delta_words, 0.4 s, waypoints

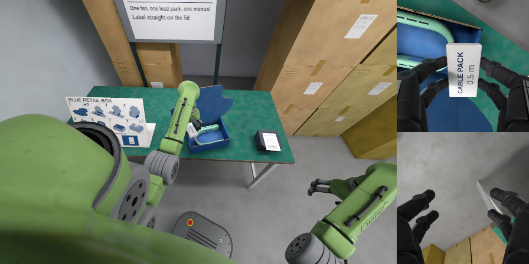R 515 641 125, 0 100 0, -75 0 66, 79, tips 18 -48 147, 18 47 147, -18 47 147, -18 -48 147. L -41 629 468, -1 100 0, -90 -1 -43, 41, tips 18 29 147, 18 -28 146, -18 -27 146, -18 29 146. Base. Camera 790, 0 81 58, 100 0 0

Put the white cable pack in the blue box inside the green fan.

R right 0 open 1t500500500m500500500r500500500 L right 108 down 26 away 40 cw 12 close 15t500490497i500513496m500514496r500487497 B500500500
